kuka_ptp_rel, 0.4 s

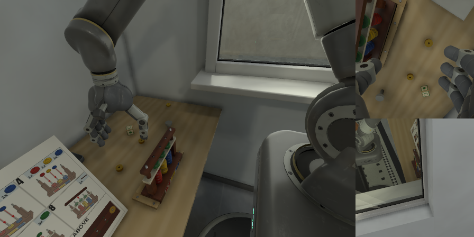R joints 47 33 53 115 -51 54 -14, 549 -33 185, 4 1 -100, 91 42 4, 101, tips 0 -69 176, 30 56 178, 0 56 178, -30 57 178. Torso joints 721. Base. Camera 216 230 511, 36 -72 -59, -91 -42 -5

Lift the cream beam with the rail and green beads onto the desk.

PTP_REL {A1 12.81, A2 -12.03, A3 3.49, A4 14.15, A5 10.89, A6 -10.04, A7 7.53}
GRIP(68.1)
SET_thumb({thumb_x 0.0, thumb_y 12.2, thumb_z 0.1})
SET_index({index_x 0.0, index_y -14.7, index_z 0.0})
SET_middle({middle_x 0.0, middle_y -14.7, middle_z 0.0})
SET_ring({ring_x 0.0, ring_y -14.5, ring_z 0.0})
